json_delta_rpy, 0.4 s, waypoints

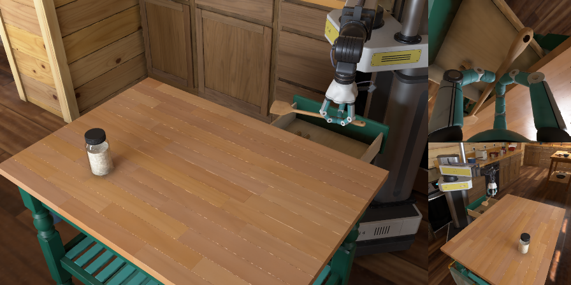R 272 420 946, 0 0 -100, 55 84 0, 4, tips 0 -17 131, 5 5 132, -5 5 132. Camera 799 1568 1791, -10 -79 -60, -99 14 -2

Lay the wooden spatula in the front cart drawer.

{"arm": {"position": {"x": -0.1, "y": -0.2, "z": -107.9}, "grip": 0.08, "thumb": {"thumb_x": 0.0, "thumb_y": 18.5, "thumb_z": -13.4}, "index": {"index_x": -21.8, "index_y": -13.6, "index_z": -24.0}, "middle": {"middle_x": 21.4, "middle_y": -13.7, "middle_z": -24.0}}}
